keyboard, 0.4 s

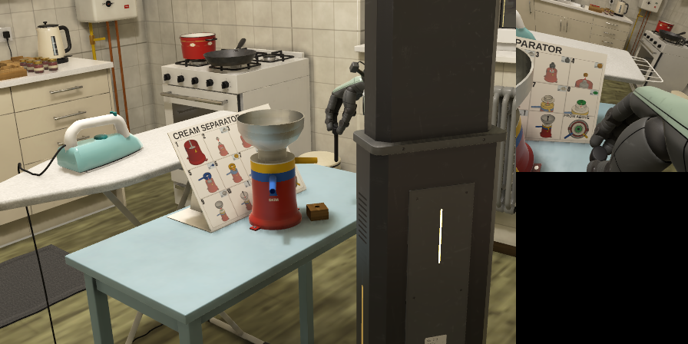R 204 485 1816, -31 94 -15, -43 0 90, 17, tips 19 37 148, 31 71 150, 8 73 149, -14 50 71. Base. Camera 723, -2 32 95, 100 5 0

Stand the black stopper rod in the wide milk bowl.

> a18 r93 w2 q1 x15 thumb 0 2 0 index 0 -1 0 middle 0 -1 -1 ring 0 0 -2
